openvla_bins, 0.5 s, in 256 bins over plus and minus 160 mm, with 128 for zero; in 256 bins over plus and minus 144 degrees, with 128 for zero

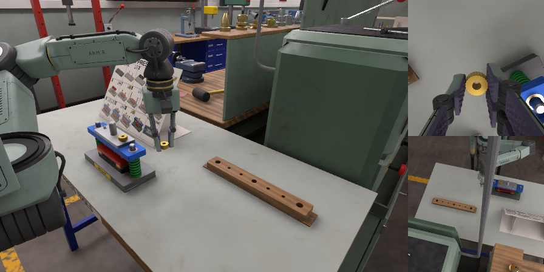R -107 14 686, -1 88 47, -95 14 -28, 23. Base. Camera 485, 2 -88 -47

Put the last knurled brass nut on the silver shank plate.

62 83 151 129 100 113 3 128 128 128
